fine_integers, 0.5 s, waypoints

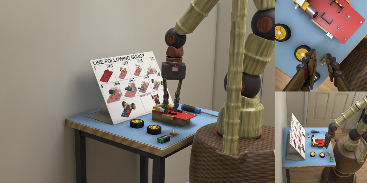R 312 33 107, 6 -1 -100, -76 -65 -3, 23. Camera -536 1262 534, 62 -75 -24, -77 -64 1
31231,3270,10703,-28416,13116,-885,2305

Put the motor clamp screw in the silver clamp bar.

28206,6073,8622,-29468,10975,97,2306
